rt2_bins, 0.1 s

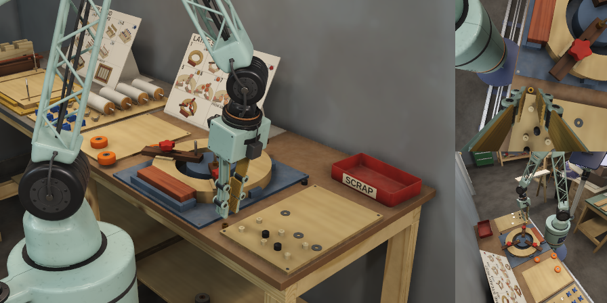R -174 -337 61, 18 1 -98, 6 -100 0, 25. Camera -1154 538 827, 67 -60 -43, -67 -74 -1

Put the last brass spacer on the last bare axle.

0 132 128 121 128 129 128 219
